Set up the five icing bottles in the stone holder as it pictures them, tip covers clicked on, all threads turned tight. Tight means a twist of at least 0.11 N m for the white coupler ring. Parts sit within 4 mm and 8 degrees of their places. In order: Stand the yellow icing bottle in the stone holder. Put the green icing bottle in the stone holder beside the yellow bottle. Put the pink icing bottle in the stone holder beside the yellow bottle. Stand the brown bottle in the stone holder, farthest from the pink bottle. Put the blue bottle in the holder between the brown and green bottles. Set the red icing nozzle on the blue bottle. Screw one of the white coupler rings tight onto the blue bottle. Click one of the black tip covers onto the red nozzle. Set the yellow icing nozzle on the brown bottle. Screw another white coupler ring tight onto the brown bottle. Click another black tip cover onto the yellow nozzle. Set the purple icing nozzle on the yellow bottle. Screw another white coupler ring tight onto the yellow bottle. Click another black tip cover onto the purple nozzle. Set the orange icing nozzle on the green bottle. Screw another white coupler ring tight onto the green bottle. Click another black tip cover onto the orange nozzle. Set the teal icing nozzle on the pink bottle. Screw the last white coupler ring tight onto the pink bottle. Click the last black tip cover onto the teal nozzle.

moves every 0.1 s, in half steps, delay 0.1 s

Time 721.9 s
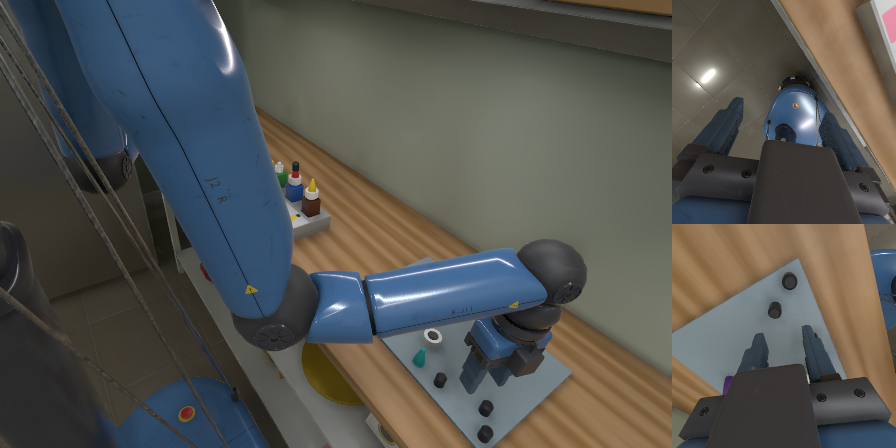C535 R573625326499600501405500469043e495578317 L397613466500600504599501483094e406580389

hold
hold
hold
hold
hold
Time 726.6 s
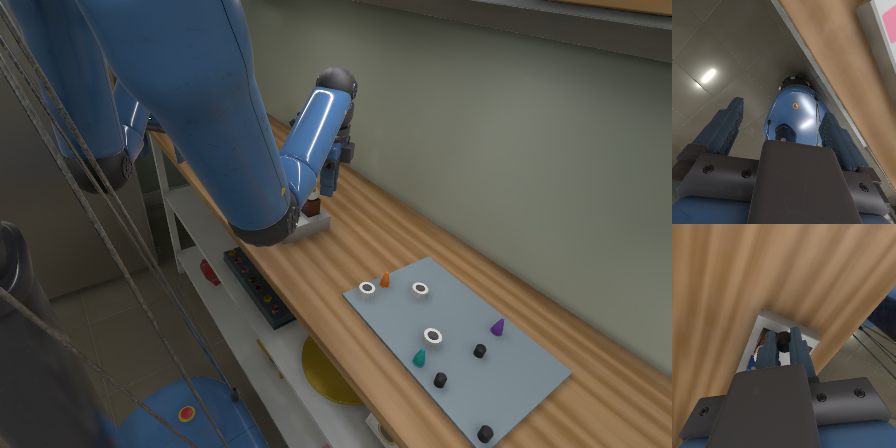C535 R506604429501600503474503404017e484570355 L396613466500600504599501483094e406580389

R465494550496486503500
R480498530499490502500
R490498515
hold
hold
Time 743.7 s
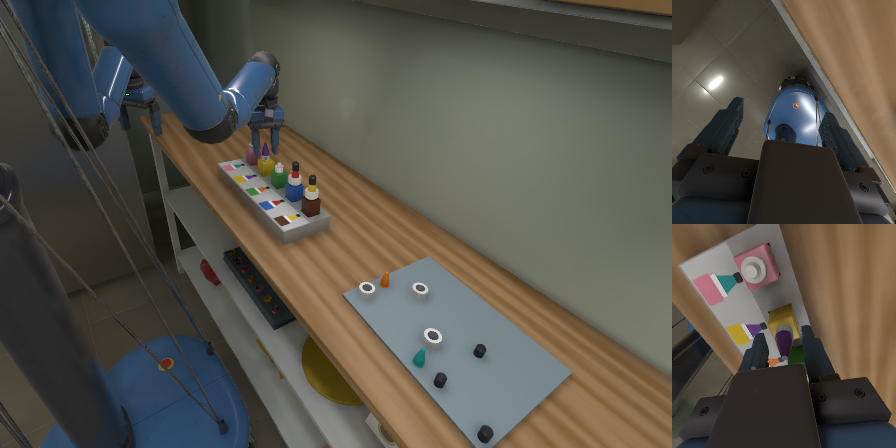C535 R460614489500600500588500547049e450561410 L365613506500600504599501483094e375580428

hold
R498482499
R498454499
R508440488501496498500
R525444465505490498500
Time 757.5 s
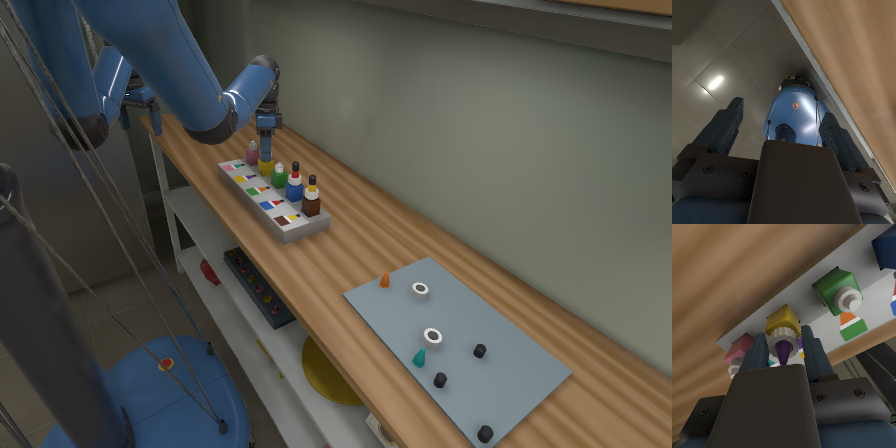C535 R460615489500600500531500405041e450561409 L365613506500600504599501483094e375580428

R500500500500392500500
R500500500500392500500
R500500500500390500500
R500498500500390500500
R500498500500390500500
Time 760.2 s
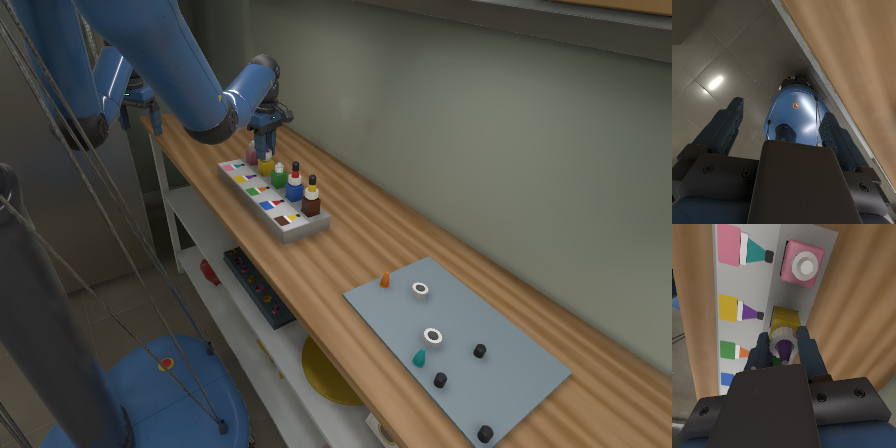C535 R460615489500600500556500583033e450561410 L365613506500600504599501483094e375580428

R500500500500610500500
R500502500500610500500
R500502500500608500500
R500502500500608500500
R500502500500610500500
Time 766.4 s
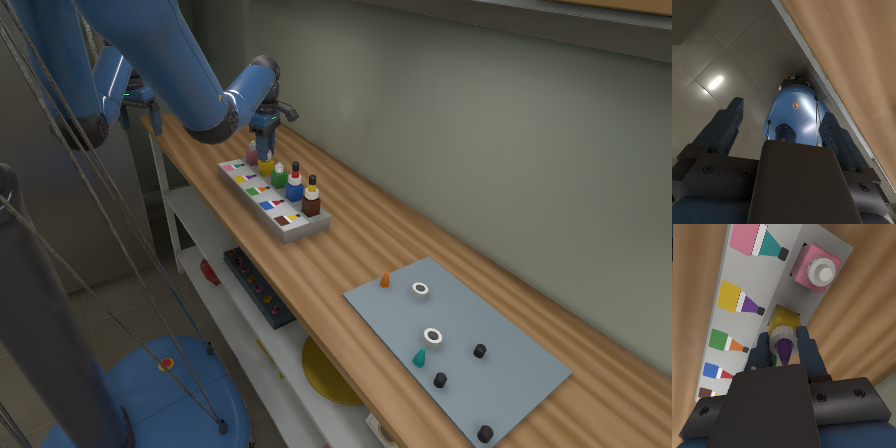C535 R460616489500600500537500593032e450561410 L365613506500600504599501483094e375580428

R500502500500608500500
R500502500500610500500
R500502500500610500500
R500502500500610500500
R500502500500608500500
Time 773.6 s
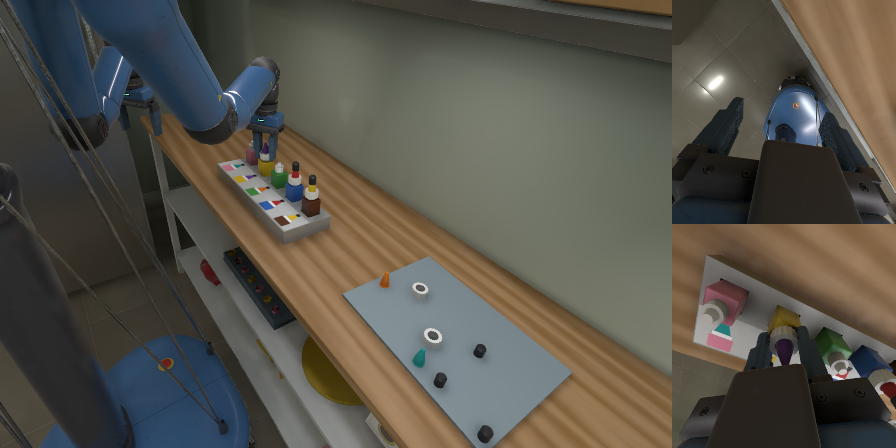C535 R460616489500600500594500465033e449561410 L365613506500600504599501483094e375580428

R502500501500606500500
R502502501500606500500
R502502501501606498500
R502502501501604498500
R502502501503606499500
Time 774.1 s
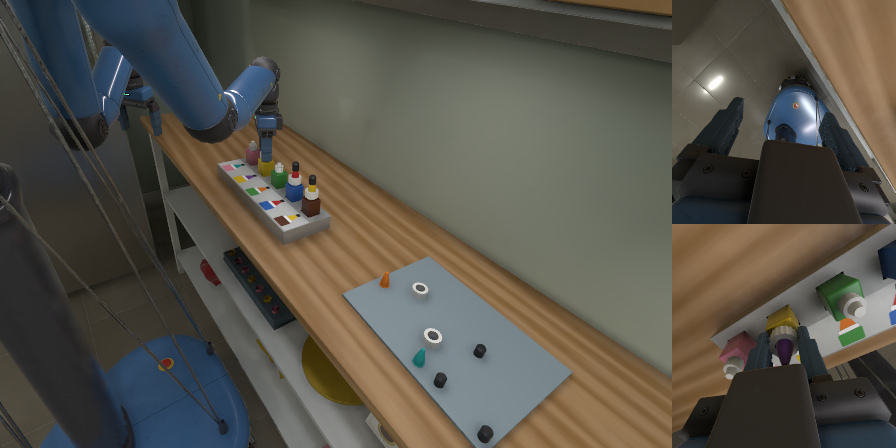C535 R460617489500600499520499402033e450560410 L365613506500600504599501483094e375580428

R502502501503606499500
R502502501500606500500
R502502501500606500500
R502502501501606498500
R502502501501606498500
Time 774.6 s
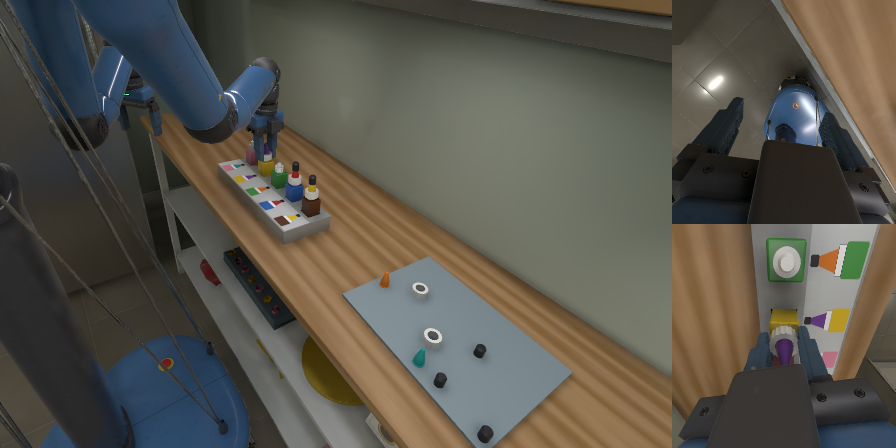C535 R460617489499600500428499431033e450561410 L365613505500600504599501483094e375580428

R500502500501600498500
R500502500500564500500
R502502501500524500500
hold
hold
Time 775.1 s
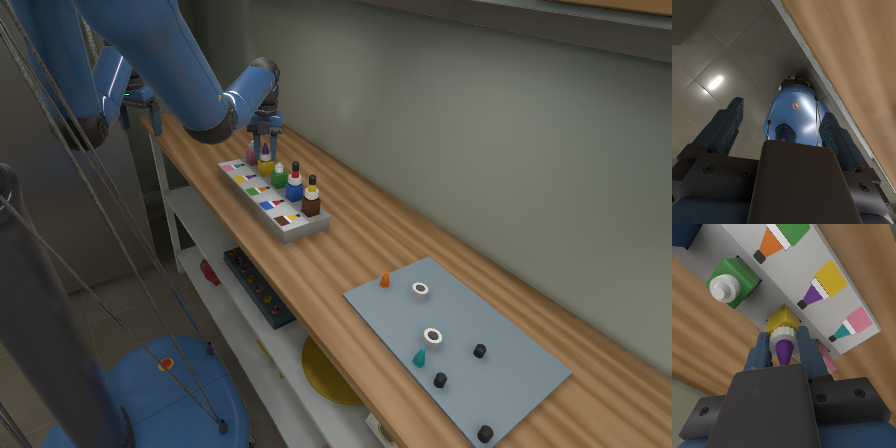C535 R460617489500600500400500490033e450561410 L365613506500600504599501483094e375580428

R501500498500502500511
hold
hold
hold
R500500500
hold
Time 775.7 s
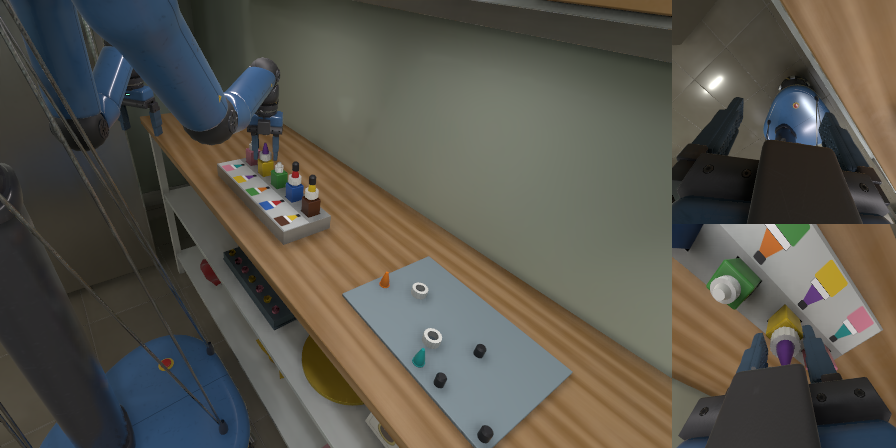C535 R460617489500600500400500491044e450561409 L365613506500600504599501483094e375580428

R500484500
R500456500
R504436493
R514432478503498499500
R530446455505494498500
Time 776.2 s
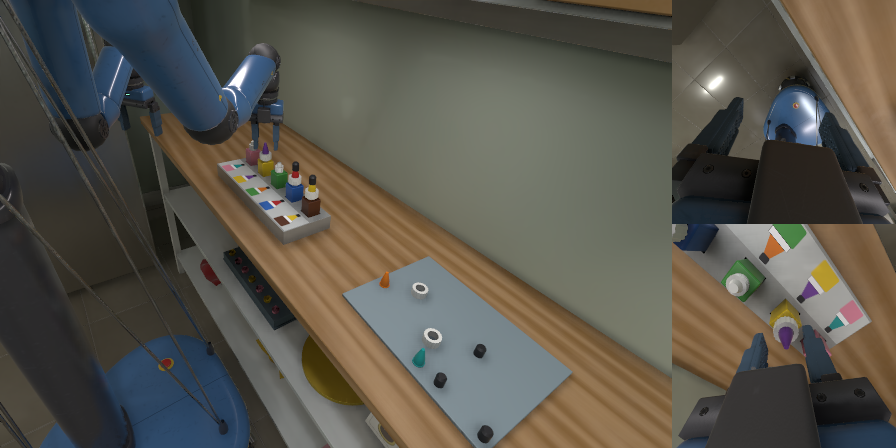C535 R461607488500600501400500491044e450561409 L365613506500600504599501483094e375580428

R546468432508492497500
R555486416508490497500
R559492411511490497500
R559496411510490494500
R559500411508490493500
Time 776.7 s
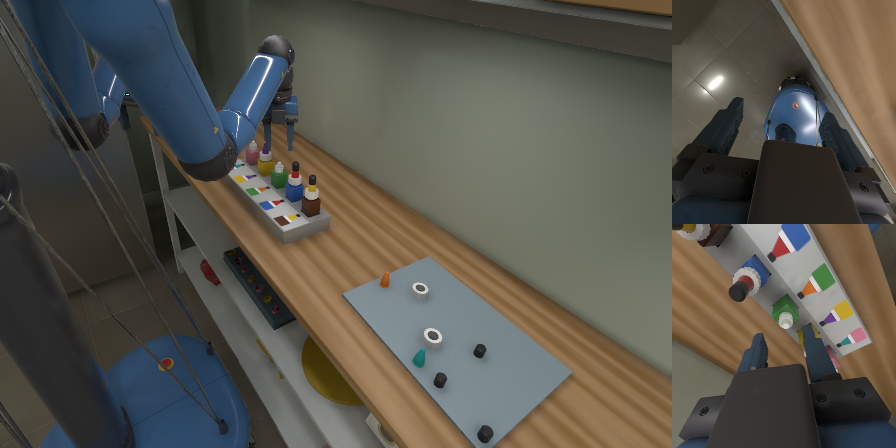C535 R475600467502599510401504483044e452571393 L365613506500600504599501483094e375580428

R558500413506490492500
R559500411505490491500
R559500411502490492500
R559502411500490491500
R560504410497490492500
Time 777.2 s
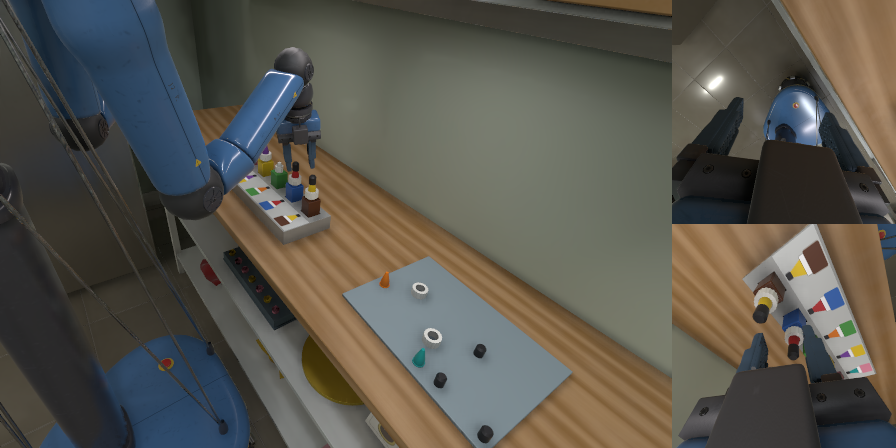C535 R491600443508598516404512474044e452578373 L365613506500600504599501483094e375580428

R558506409495492493500
R557510410494492495500
R557514410493490496500
R557518410490490497500
R557520408489490499500
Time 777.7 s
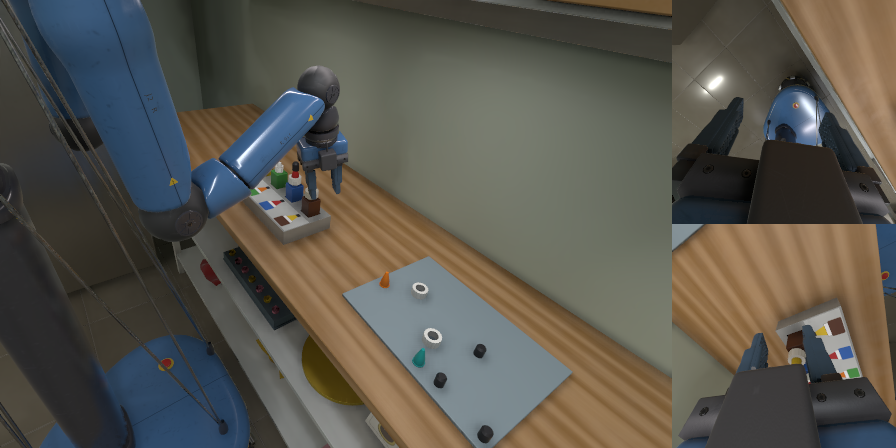C535 R507602418512598513408515465044e449580361 L365613506500600504599501483094e375580428

R557520408488490501500
R556522409490492502500
R557522410490492502500
R556520409491490504500
R556520409492490507500
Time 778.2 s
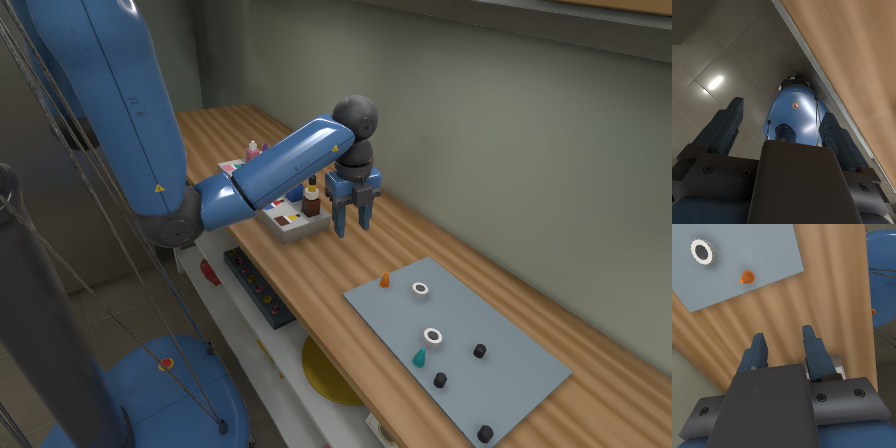C535 R522608393509599505411511456044e450580358 L365613506500600504599501483094e375580428

R557522410492490507500
R557522410492490507500
R556520409494490508500
R556520409496490507500
R557520412498490504500
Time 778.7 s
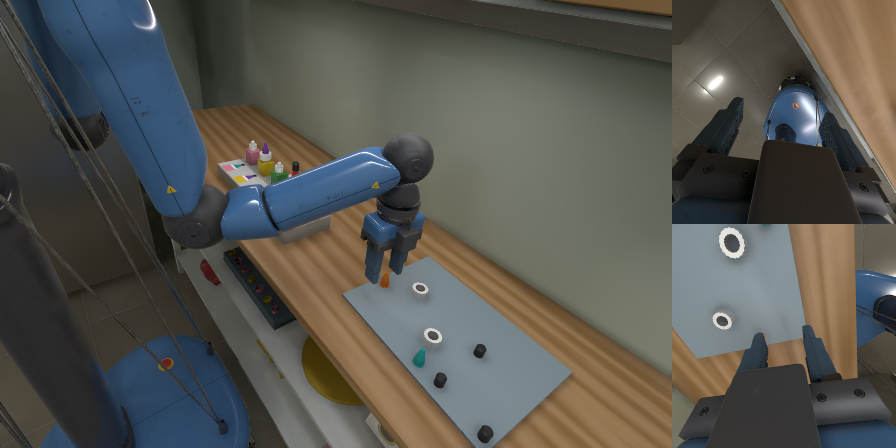C535 R537613368501600501415501447044e460579357 L365613506500600504599501483094e375580428

R557520410499490502500
R559520411498490499500
R559520411498490499500
R557518410498490499500
R557518410498490499500
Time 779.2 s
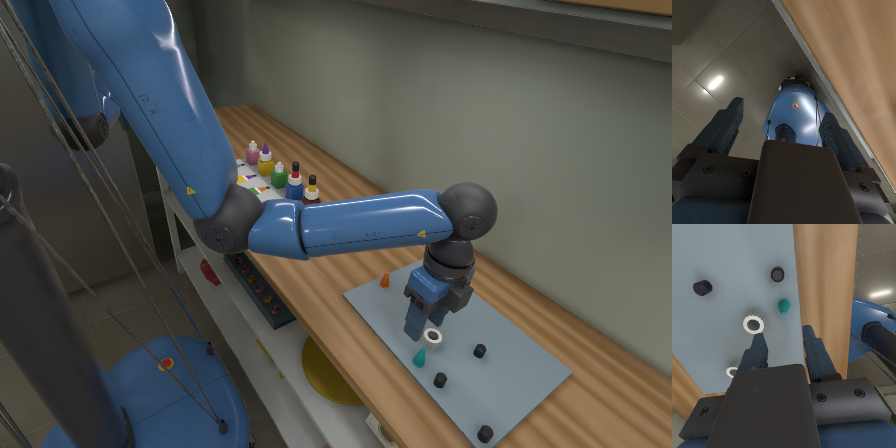C535 R553619344500600500421500439044e473575351 L365613506500600504599501483094e375580428

R558520413498490499500
R558520413501490498500
R557518412501490498500
R552516421498492499500
R541512438498494499500
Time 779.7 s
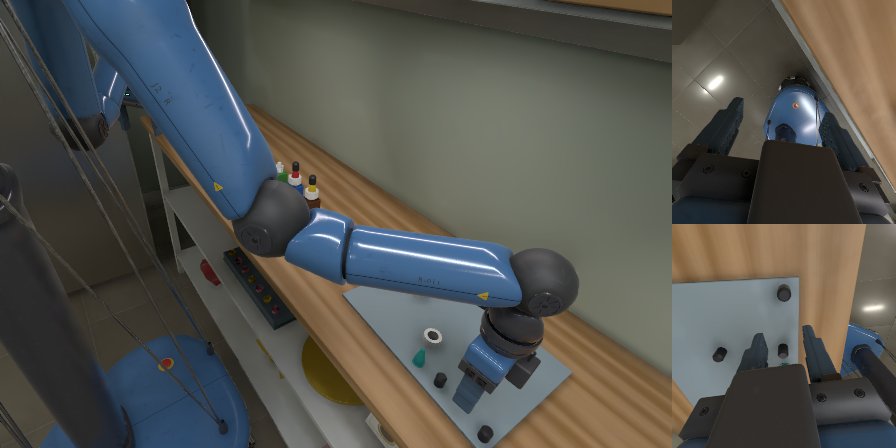C535 R568625320500600501427500431044e489566341 L365613506500600504599501483094e375580428

R526506462
R510502485498498499500
hold
R502498501
R502498501
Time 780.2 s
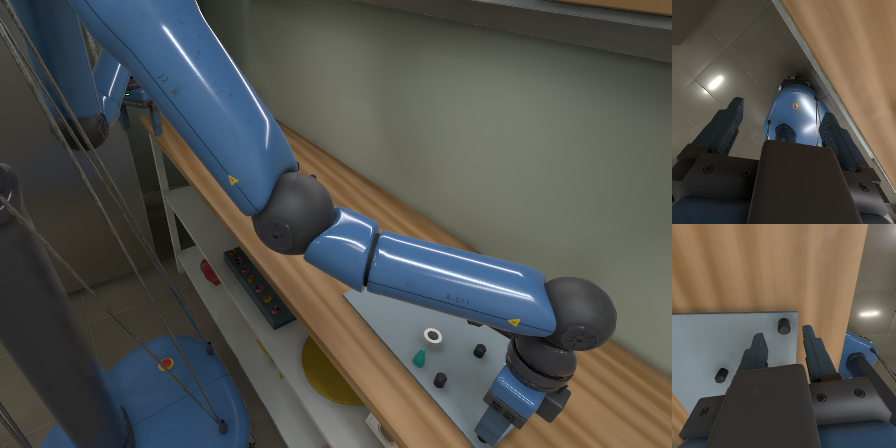C535 R573626313500600500429500430044e497560336 L365613506500600504599501483094e375580428

hold
R500508500500500500490
R500522500
R500532500
R500538500
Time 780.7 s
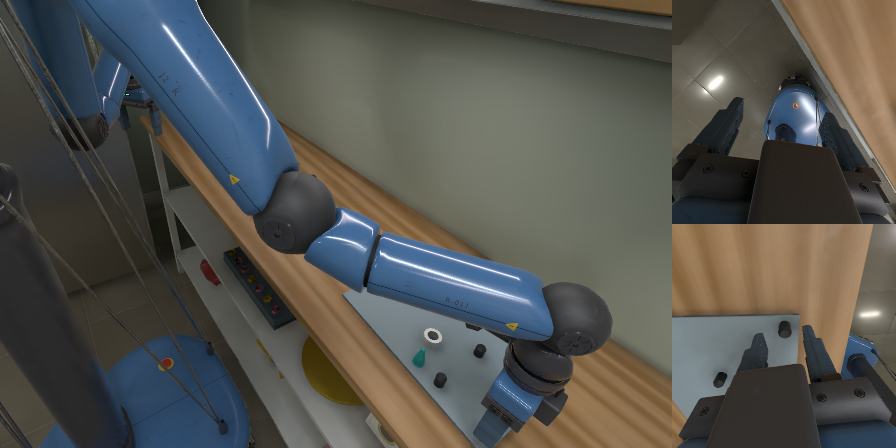C535 R573630313500600500429500430044e497560336 L365613506500600504599501483094e375580428

R500534500
R500524500
R500512500
hold
hold
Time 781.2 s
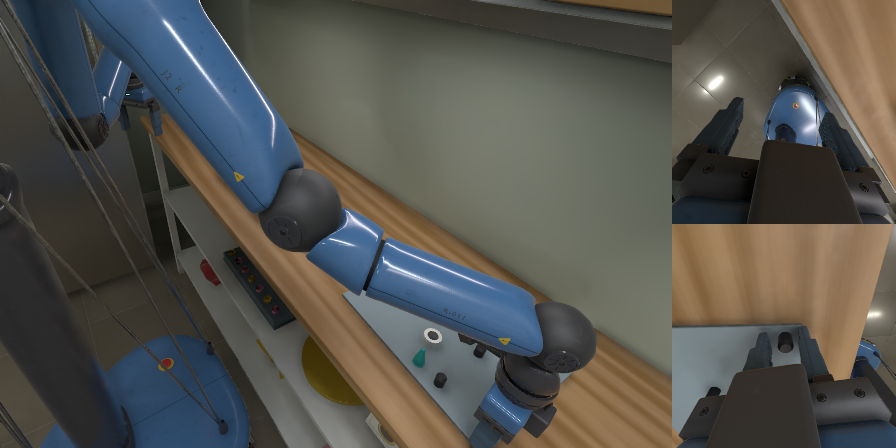C535 R573636313500600500429500430034e499558336 L365613506500600504599501483094e375580428

hold
R500500500500500500476
hold
hold
hold
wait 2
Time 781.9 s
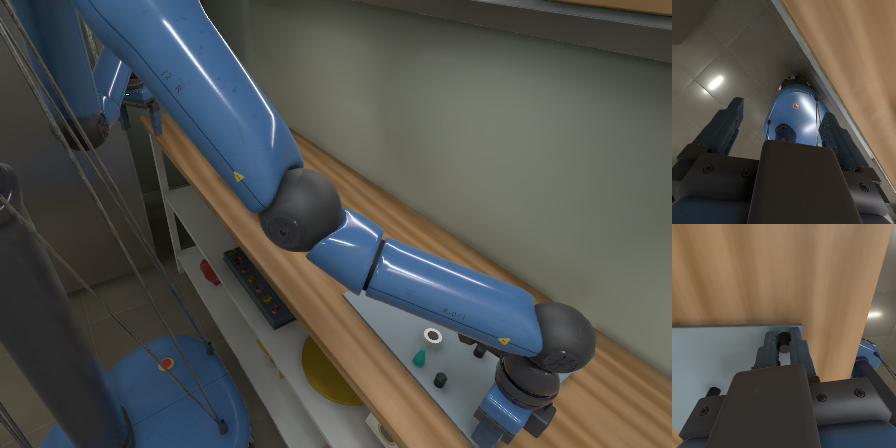C535 R573636313500600500429500430017e499558336 L365613506500600504599501483094e375580428

R492492512500498500500
R478478534500496500500
R462466557500494500500
R450458575502492501500
R444460586502490501500
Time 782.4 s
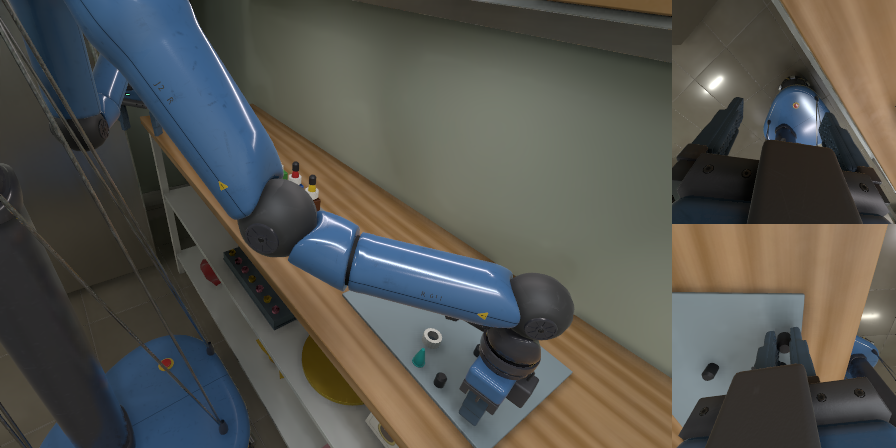C535 R567631322500600500431500427017e491565340 L365613505500600504599501483094e375580428

R443468590500488500500
R442474591502488501500
R442476591502490501500
R442476591501490503500
R442476591501490503500
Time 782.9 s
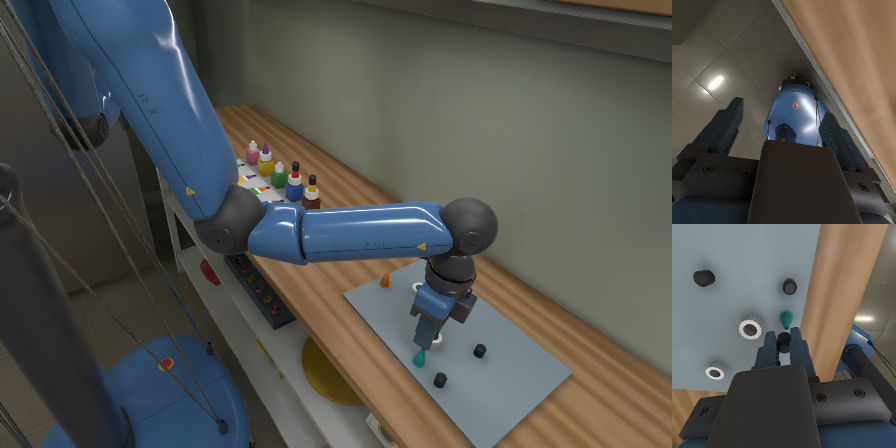C535 R551622346501600500439500421017e473575351 L365613506500600504599501483094e375580428

R442476591502490501500
R442476591500490500500
R442476591500490500500
R442476591501488498500
R443476592505488496500
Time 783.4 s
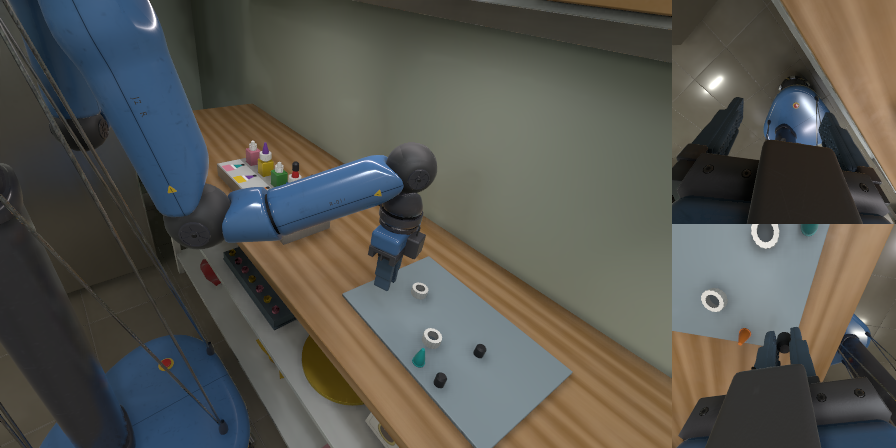C535 R535615371501600500447500415017e460579357 L365613506500600504599501483094e375580428

R443476592505490494500
R443476592506490492500
R444476595506490492500
R444476595508490493500
R444476595507490495500
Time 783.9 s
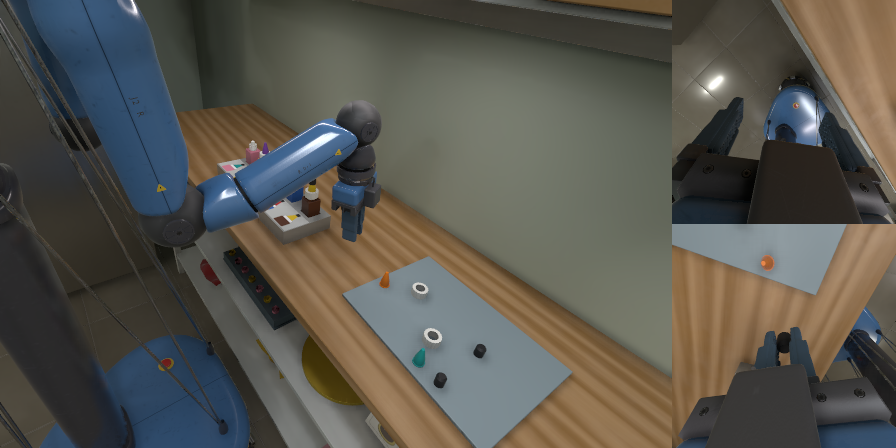C535 R520609397508600504456507410017e451580358 L365613506500600504599501483094e375580428

R442476594509488496500
R442476594509488496500
R442476594508490497500
R444476595509490500500
R443478597509488500500
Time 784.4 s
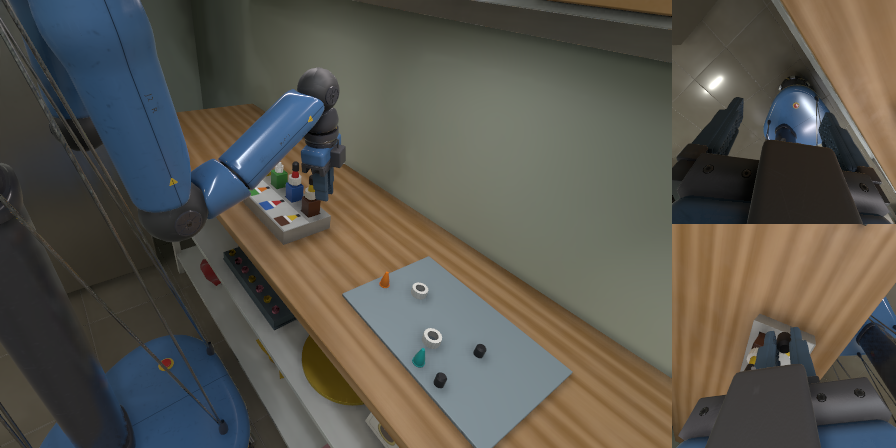C535 R504602422512599512466515407017e449580361 L365613506500600504599501483094e375580428

R442482596506488501500
R440488595503490504500
R440496595502490505500
R440500595499488506500
R438500594495488506500
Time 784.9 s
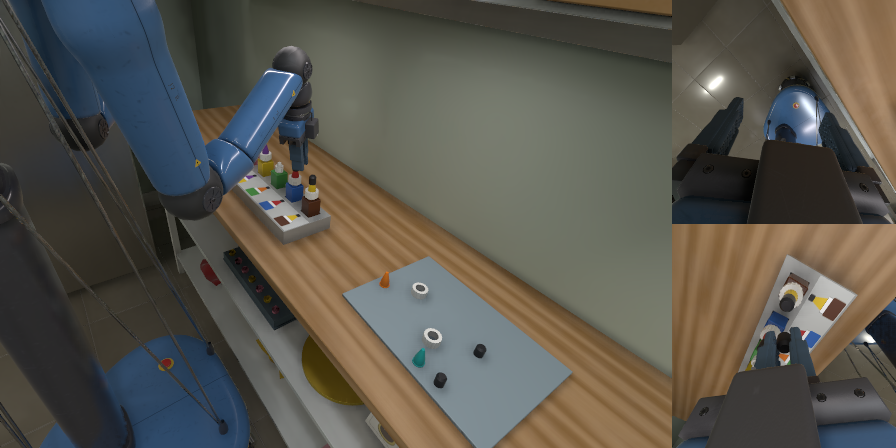C535 R488599448508598516475517405017e452578373 L365613506500600504599501483094e375580428

R438502594493490505500
R439504592491490504500
R440506590490490506500
R440508590488490505500
R445508584489490503500
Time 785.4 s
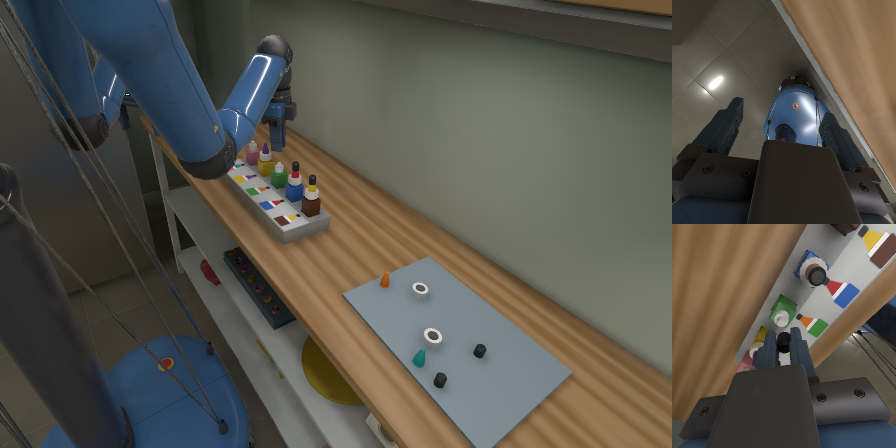C535 R471600473502600507484507401017e452571394 L365613506500600504599501483094e375580428

R452506572492492503500
R464504553495494502500
R479502532497496501500
R492500516499498502500
R497500505
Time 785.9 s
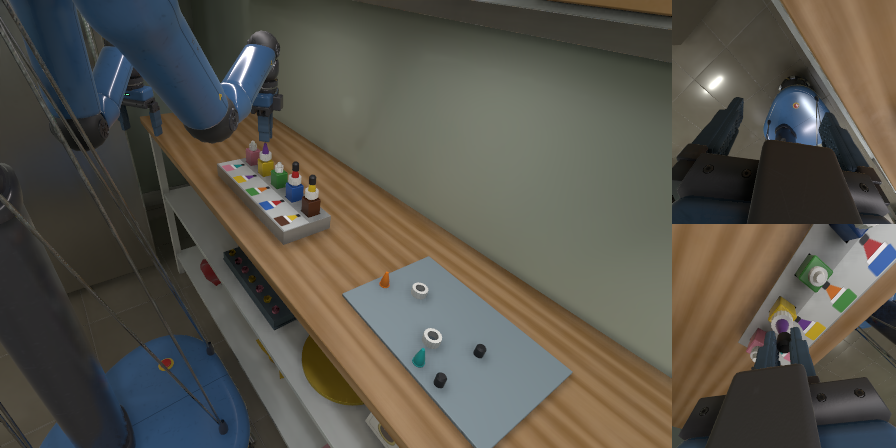C535 R461602488500600500490500400017e450560410 L365613506500600504599501483094e375580428

hold
hold
hold
R500508500
R500516500
R500520500
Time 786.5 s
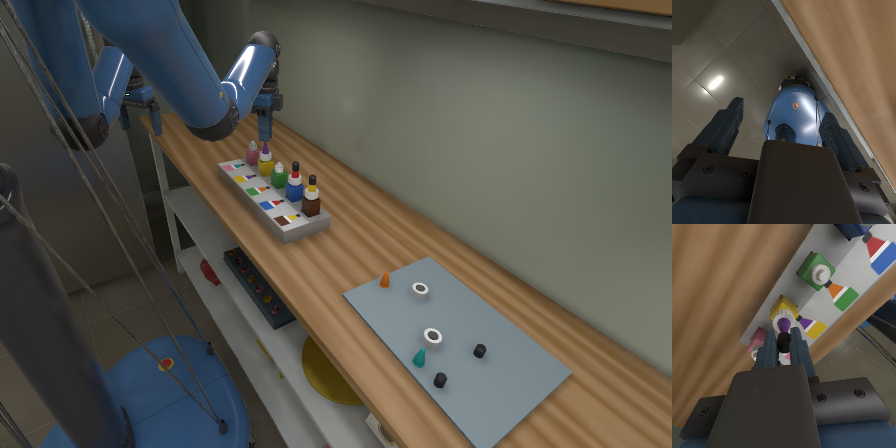C535 R460603489500600500490500400017e450560411 L365613506500600504599501483094e375580428

R500522500
R498524499
R498522499
R498528499
R501536498
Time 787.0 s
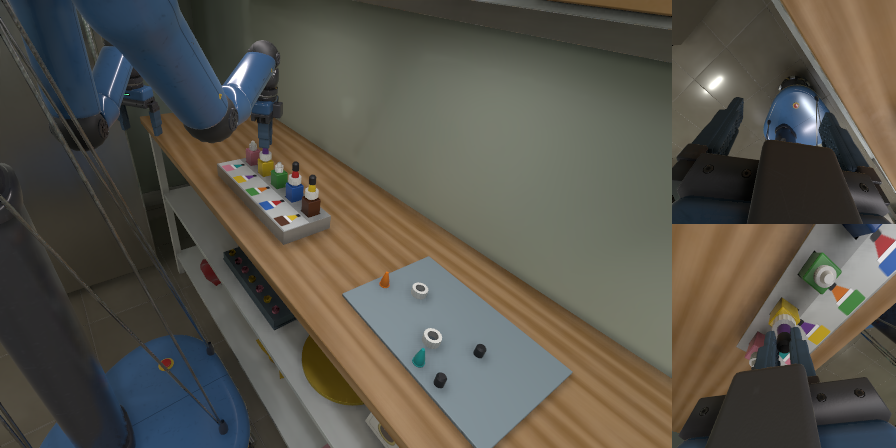C535 R460607489500600501490501400017e450560410 L365613505500600505599501483094e375580428

R501534498
hold
R501512498
R501494498
R501478498
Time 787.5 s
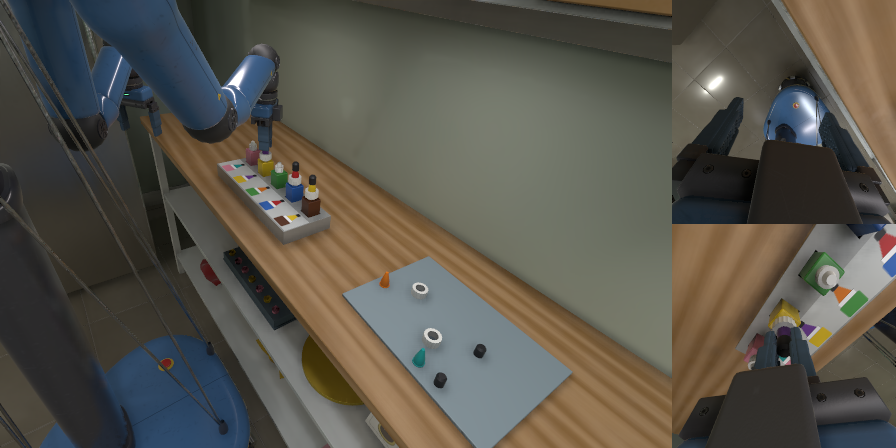C535 R460609489500600501491501400017e450560410 L365613505500600504599501483094e375580428

R500468500
R498476499
hold
hold
hold
